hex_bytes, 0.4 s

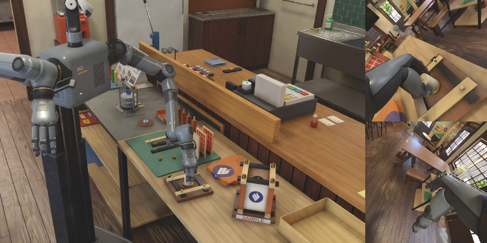R -395 594 1033, 0 100 0, 17 0 -99, 96, tips 17 -13 122, 29 106 123, 6 107 125, -18 107 121. L 45 1078 1554, 2 100 0, -26 1 96, 31, tips 17 -22 124, 26 -69 124, 6 -70 125, -14 -43 56. Base. Camera 1149, 1 45 89, 100 -2 0

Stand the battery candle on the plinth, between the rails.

8008008008008008000008008008008008008008008008008008008008017F87F0800800800A8E7F489B81A8007B58108007B1818800800800800800800
